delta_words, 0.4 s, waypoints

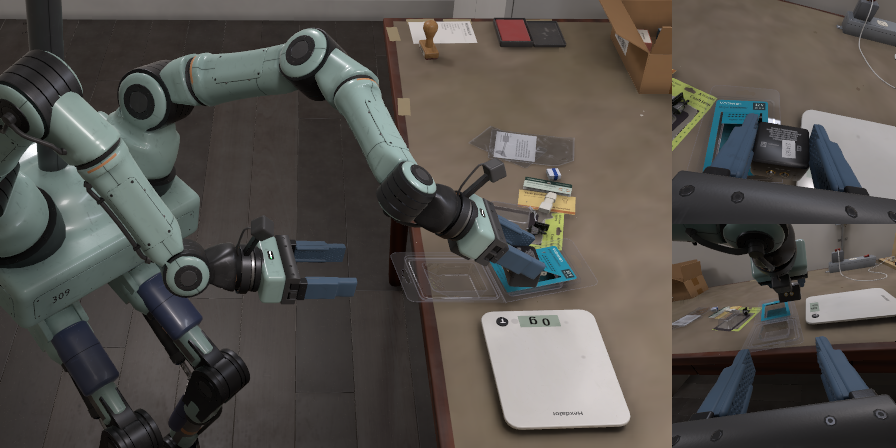R 24 936 1063, 96 18 21, 21 0 -98, 64. L 298 935 1101, 83 55 7, 8 0 -100, 53. Camera 1034, 1 63 78, 100 -2 0

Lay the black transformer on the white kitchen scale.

R right 0 tipaway 0 L right 16 down 1 near 124 tipnear 1 cw 27 tipright 5 close 10
